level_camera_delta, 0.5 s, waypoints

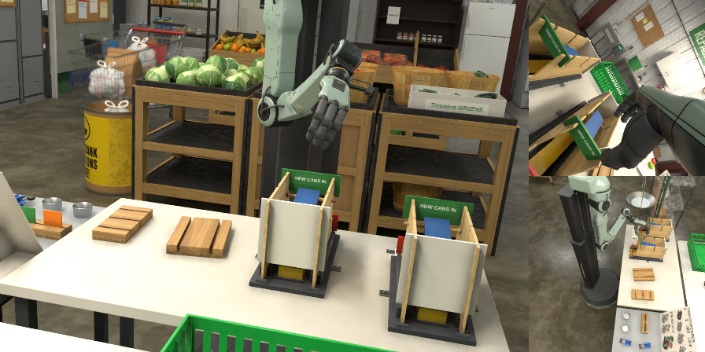R 165 332 1448, -37 92 -16, 2 -17 -99, 70, tips 20 12 148, 27 101 150, 5 100 150, -16 102 145. Base. Camera 624, 2 29 96, 100 -7 0

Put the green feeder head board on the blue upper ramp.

done
